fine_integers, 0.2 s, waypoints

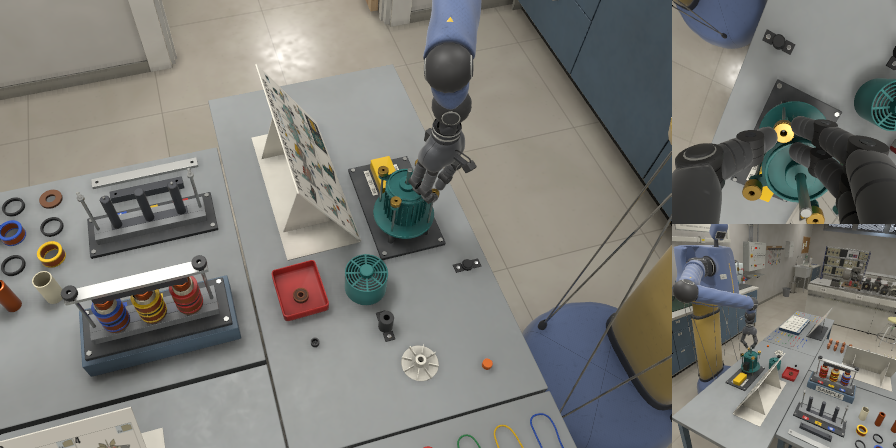R 583 -300 201, -1 0 -100, 92 39 0, 13, tips 0 -19 177, 15 17 178, -15 17 178. Base. Camera 1033 484 1357, -15 -54 -83, -96 27 0
58330,-30004,20114,-17353,-26132,35,1276,0,-1856,17691,1517,1670,17816,-1517,1669,17829,0,0,0

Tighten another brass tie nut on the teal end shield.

58323,-30003,20174,-11282,-29261,39,1344,0,-1894,17705,1517,1718,17834,-1517,1707,17869,-2,2,-3
